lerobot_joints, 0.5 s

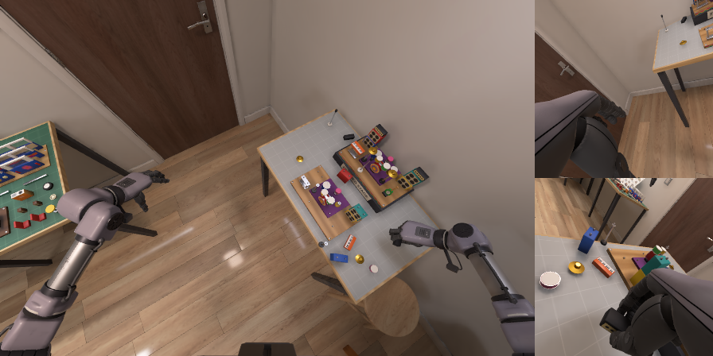R joints -20 56 82 99 -61 -91, 281 -515 877, -1 -2 -100, 41 91 -2, 17, tips 15 29 125, 22 61 125, 5 61 125, -12 41 57, -27 38 53. L joints -15 50 120 47 -58 1, 419 392 1030, 0 0 -100, -93 37 0, 96, tips 15 12 123, 26 -105 124, 5 -106 125, -16 -106 122, -40 -102 103. Torso joints 780. Base. Head 0 69. Camera 216 0 1707, 36 0 -93, 0 -100 0
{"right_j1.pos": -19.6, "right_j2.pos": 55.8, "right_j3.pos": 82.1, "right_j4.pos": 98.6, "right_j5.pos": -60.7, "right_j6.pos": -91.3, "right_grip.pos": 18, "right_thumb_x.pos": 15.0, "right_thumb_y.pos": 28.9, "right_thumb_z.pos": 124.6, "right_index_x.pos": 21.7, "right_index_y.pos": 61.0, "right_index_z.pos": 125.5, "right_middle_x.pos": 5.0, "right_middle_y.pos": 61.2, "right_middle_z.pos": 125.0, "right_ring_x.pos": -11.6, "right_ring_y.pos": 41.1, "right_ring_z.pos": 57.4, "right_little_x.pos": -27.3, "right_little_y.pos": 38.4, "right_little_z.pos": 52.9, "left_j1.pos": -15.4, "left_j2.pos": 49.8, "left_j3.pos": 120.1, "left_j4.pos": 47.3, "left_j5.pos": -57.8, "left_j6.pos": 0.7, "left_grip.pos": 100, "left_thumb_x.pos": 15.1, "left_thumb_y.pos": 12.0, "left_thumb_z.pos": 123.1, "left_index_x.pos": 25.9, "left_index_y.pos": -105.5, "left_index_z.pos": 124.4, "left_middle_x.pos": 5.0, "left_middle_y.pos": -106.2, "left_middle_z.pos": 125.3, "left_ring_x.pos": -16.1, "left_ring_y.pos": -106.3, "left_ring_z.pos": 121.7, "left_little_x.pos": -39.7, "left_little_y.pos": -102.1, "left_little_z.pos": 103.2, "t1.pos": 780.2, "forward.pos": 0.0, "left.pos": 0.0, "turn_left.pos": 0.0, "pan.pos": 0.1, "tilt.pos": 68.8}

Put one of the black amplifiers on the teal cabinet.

{"right_j1.pos": -37.5, "right_j2.pos": 60.3, "right_j3.pos": 105.8, "right_j4.pos": 69.5, "right_j5.pos": -26.6, "right_j6.pos": -26.6, "right_grip.pos": 3, "right_thumb_x.pos": 16.0, "right_thumb_y.pos": 42.4, "right_thumb_z.pos": 121.3, "right_index_x.pos": 20.7, "right_index_y.pos": 54.0, "right_index_z.pos": 123.0, "right_middle_x.pos": 5.0, "right_middle_y.pos": 55.3, "right_middle_z.pos": 123.1, "right_ring_x.pos": -11.5, "right_ring_y.pos": 41.2, "right_ring_z.pos": 56.9, "right_little_x.pos": -27.3, "right_little_y.pos": 39.3, "right_little_z.pos": 50.9, "left_j1.pos": -15.4, "left_j2.pos": 49.8, "left_j3.pos": 120.1, "left_j4.pos": 47.1, "left_j5.pos": -57.8, "left_j6.pos": 0.7, "left_grip.pos": 100, "left_thumb_x.pos": 15.0, "left_thumb_y.pos": 11.9, "left_thumb_z.pos": 123.1, "left_index_x.pos": 25.9, "left_index_y.pos": -105.4, "left_index_z.pos": 124.4, "left_middle_x.pos": 5.0, "left_middle_y.pos": -106.2, "left_middle_z.pos": 125.3, "left_ring_x.pos": -16.1, "left_ring_y.pos": -106.3, "left_ring_z.pos": 121.7, "left_little_x.pos": -39.7, "left_little_y.pos": -102.0, "left_little_z.pos": 103.2, "t1.pos": 780.1, "forward.pos": 0.2, "left.pos": 0.0, "turn_left.pos": 0.0, "pan.pos": 0.1, "tilt.pos": 68.7}
